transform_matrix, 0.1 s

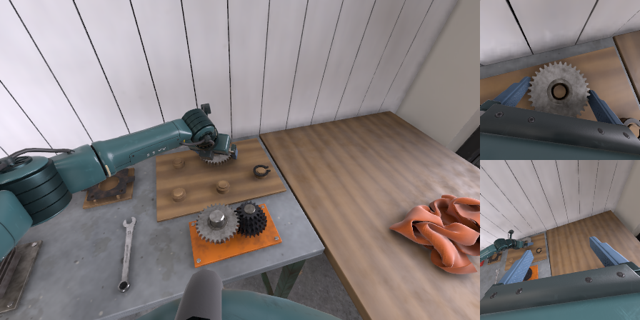R 329 -385 408, 83 9 -55, 8 -100 -4, 110. L 637 -10 20, 51 -17 -84, -34 -94 -1, 110. Base. Head -8 43. Camera 111 -12 476, 72 -10 -68, -14 -99 0
right matrix: 0.556 0.076 0.828 0.329 0.006 -0.996 0.087 -0.385 0.831 -0.043 -0.554 0.408; gripper: 0.110
left matrix: 0.791 -0.338 0.510 0.637 -0.292 -0.941 -0.171 -0.010 0.538 -0.014 -0.843 0.020; gripper: 0.110
base: 0.000 0.000 0.000
head: -0.139 0.751

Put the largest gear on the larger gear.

left gripper: 0.091
